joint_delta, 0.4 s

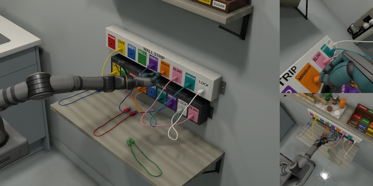R joints 57 59 53 78 14 -44 38, 689 -310 277, 100 0 3, 0 -100 -2, 0, tips 11 32 104, 15 41 105, 6 38 54. Torso joints 575. Base. Camera -402 -1266 1139, 60 58 -55, 71 -70 3

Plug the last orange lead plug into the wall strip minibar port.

R479514495467506510489500t503515494i501486493m500500499 B500500500
